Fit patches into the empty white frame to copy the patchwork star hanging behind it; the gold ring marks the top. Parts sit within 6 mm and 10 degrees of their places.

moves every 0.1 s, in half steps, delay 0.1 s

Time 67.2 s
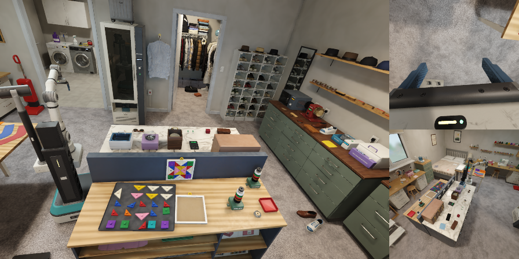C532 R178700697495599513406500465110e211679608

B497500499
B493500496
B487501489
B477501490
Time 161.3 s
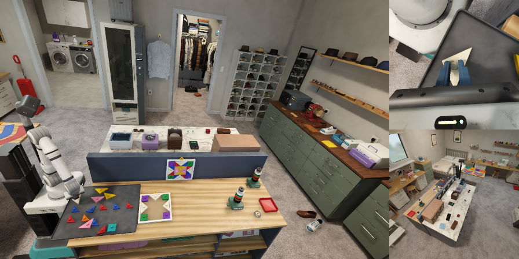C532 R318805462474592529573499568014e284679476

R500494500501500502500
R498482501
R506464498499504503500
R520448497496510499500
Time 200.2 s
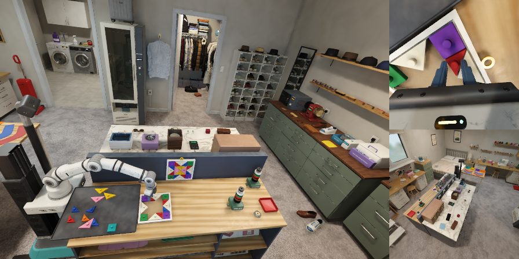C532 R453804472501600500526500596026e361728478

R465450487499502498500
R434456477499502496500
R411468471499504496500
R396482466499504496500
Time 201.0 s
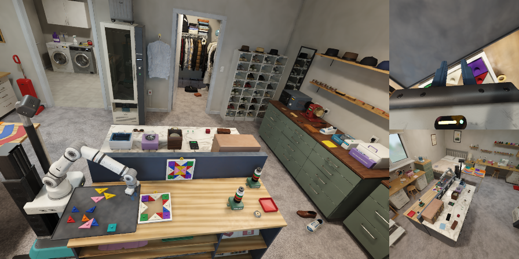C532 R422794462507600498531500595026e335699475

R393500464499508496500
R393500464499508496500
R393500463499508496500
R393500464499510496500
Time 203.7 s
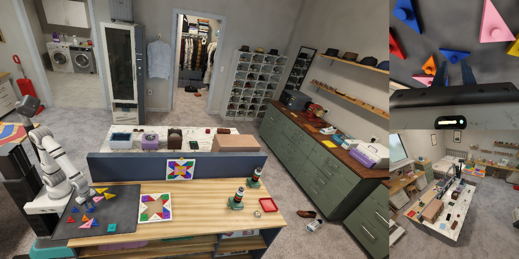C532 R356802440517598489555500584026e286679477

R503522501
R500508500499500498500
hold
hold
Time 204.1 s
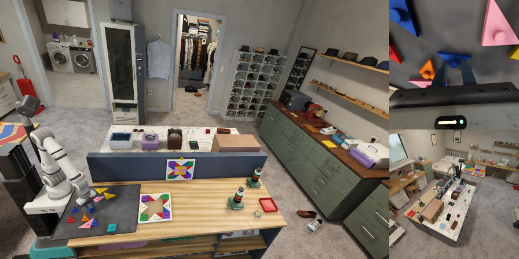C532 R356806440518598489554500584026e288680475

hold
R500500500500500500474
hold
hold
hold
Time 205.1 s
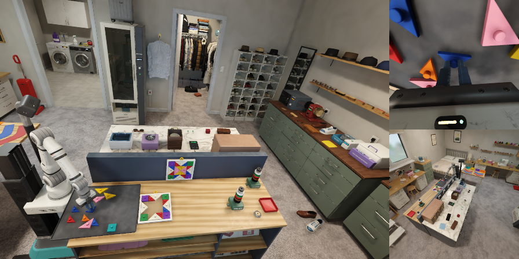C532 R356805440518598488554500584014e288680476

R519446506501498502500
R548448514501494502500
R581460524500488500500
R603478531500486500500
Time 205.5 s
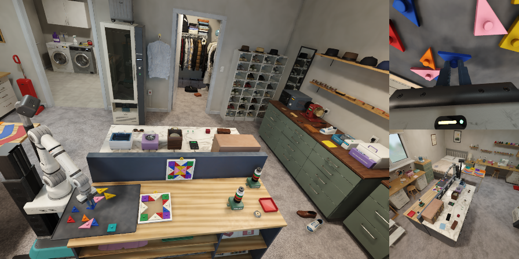C532 R360796442518598489553500585014e284679478

R610488534500486500500
R613496535500488500500
R615498535500488500500
R613500535502490499500
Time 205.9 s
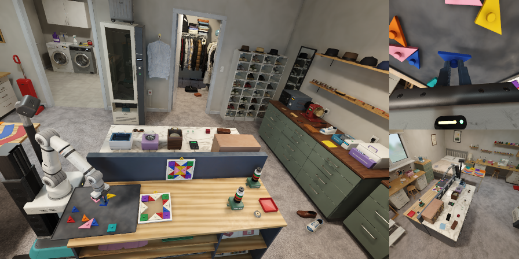C532 R382792448518598490545501589014e297681475

R612500534501492497500
R612500534501494497500
R613500535500494500500
R613500535500494500500
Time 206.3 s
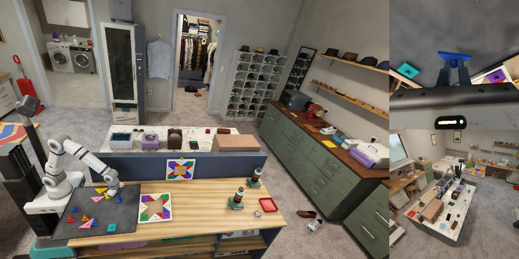C532 R405792455519598492539500592014e315687475

R612500534499494498500
R612500534
R612500534
R613500535500498500500
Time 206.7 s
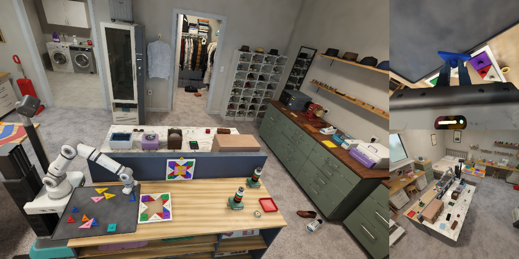C532 R428793461519598492536500593014e332697476

R612500534
R612500534
R614502533501498497500
R605508532
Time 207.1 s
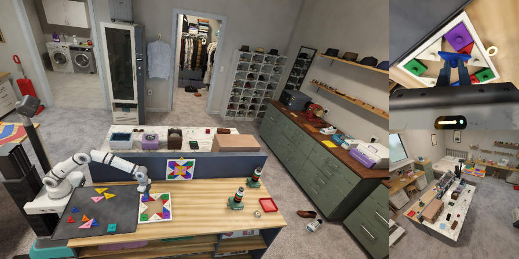C532 R450793468518598492535501594014e349712478

R591514527499500498500
R564518519499502498500
R539522513
R519518506
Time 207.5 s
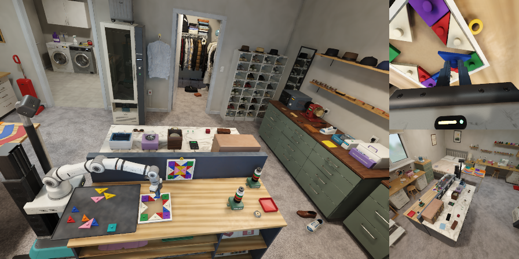C532 R468796473518598492535501594014e364734481

hold
hold
hold
R499498498500502500500
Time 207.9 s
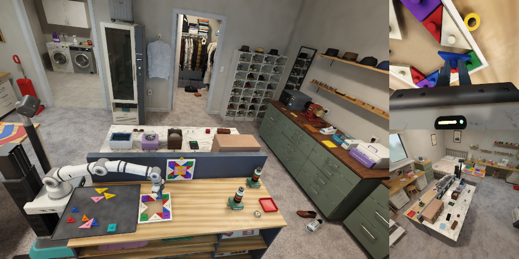C532 R471798474519598492535500594014e367739481

hold
hold
R501508502501500497500
R501516502
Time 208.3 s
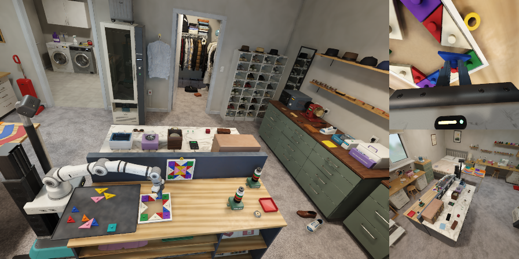C532 R471798474519598492536500593014e367739481

R499522503
R501522502
R501520504
R502516506
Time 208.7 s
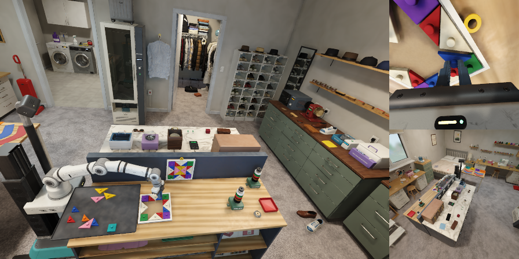C532 R471802474520598493536500593014e366738481

R500512506
R499508504
R501504502
hold
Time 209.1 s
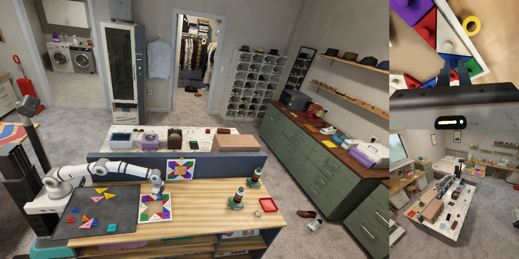C532 R471805475520598493536500593014e367739481

hold
R500500500499500498512
hold
hold
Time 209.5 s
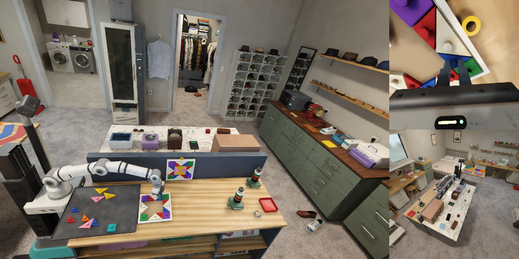C532 R472805475520598493536500593016e367739482

hold
R500492500501500502500
R499478498
R490464491501498502500
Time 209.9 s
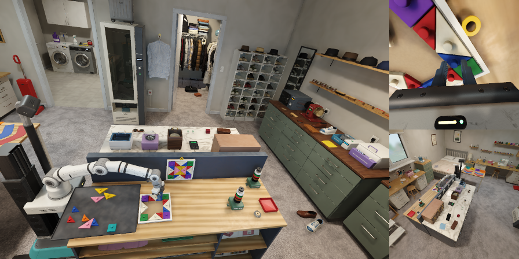C532 R472805476520598493536500593026e367739482

R474454482499492503500
R450454469499486504500
R425464457498480505500
R406478447498478505500
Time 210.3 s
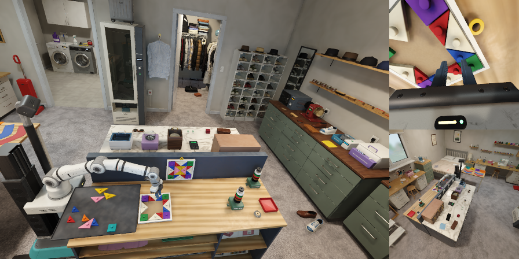C532 R467797472519598493531501595026e363731480

R398488443498478505500
R400496443500478506500
R400500443500478506500
R400500443500480506500
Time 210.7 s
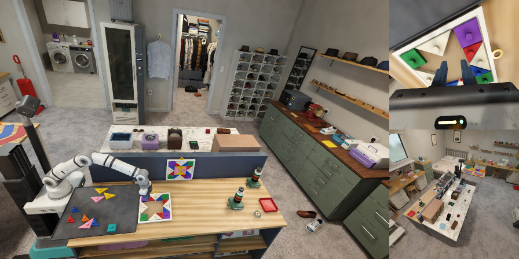C532 R448794461517598495516502599026e348711475

R400500443498480505500
R400498443498480505500
R400498443499482504500
R402500442501484504500
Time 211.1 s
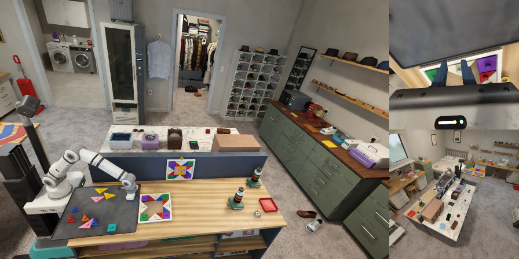C532 R427794450514599496501504600026e335699470

R402500442501484504500
R402498442499484504500
R401498445499484504500
R401500445501486504500
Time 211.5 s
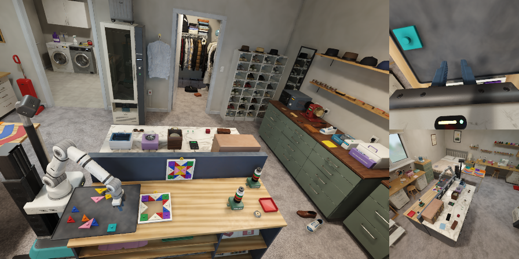C532 R407794438513599498490503599026e322692466

R402500442501488504500
R402502442501488504500
R403508444501490502500
R411518449501488502500
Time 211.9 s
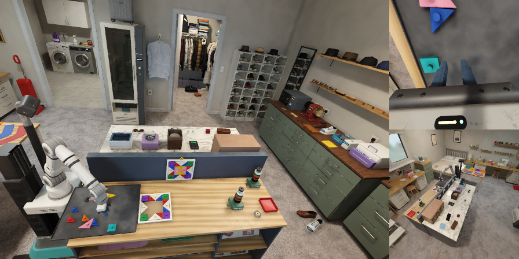C532 R387794427511599501480502598026e310687464

R427526458501486502500
R454532472501482502500
R475532484501482502500
R489524493501486502500
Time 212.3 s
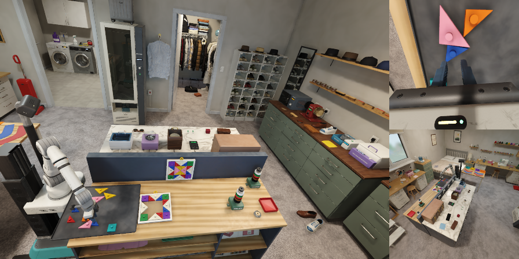C532 R372799419510599502470501596026e304685461

R497512497
hold
hold
hold
R501514502501500497500
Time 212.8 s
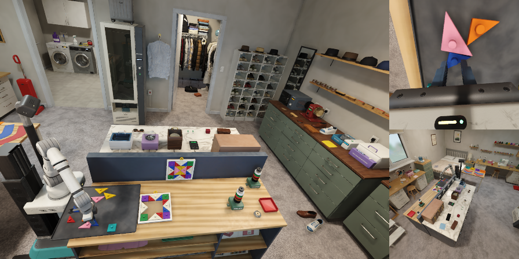C532 R370802418509600503465500594026e306686460

R501526504
R501524504
hold
R500500500
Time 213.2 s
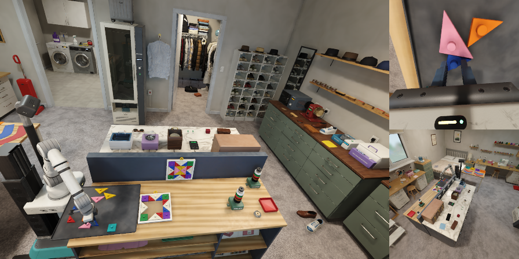C532 R371806418510599504465500594026e307687458

hold
hold
R500500500500500500474
hold
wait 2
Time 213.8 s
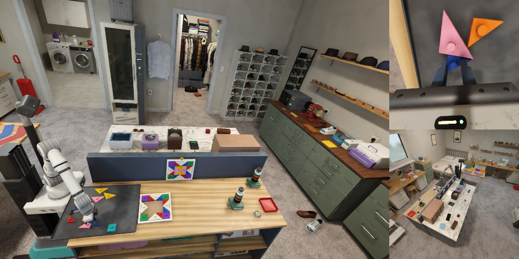C532 R371806418510599504465500594022e307687458

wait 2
R500498500
hold
R500490500
R499480498
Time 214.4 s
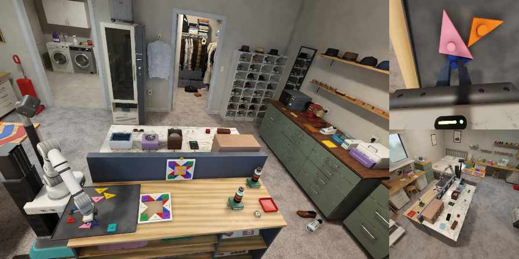C532 R371806418510599504465500594014e307687458

R504464501501506502500
R517450505499516503500
R543448512499526504500
R573458518501532504500
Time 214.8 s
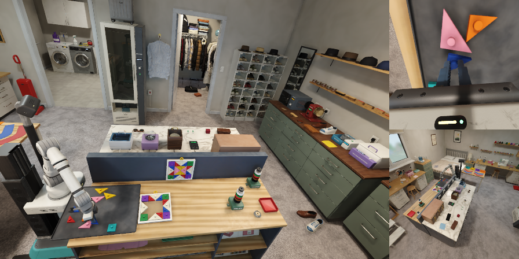C532 R372799418510599503469500595014e305686461

R597474522501536504500
R607488525501538502500
R608494527499540503500
R608498527498540501500
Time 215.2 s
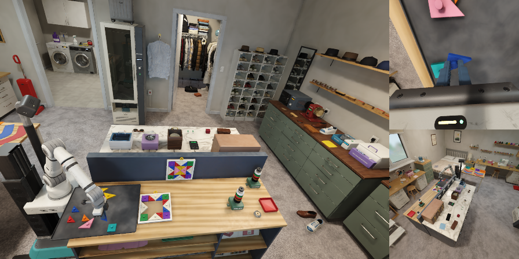C532 R389793422507600501493499600014e314689461

R610500528498540501500
R608500529500542500500
R608500527500544500500
R607500525499544498500
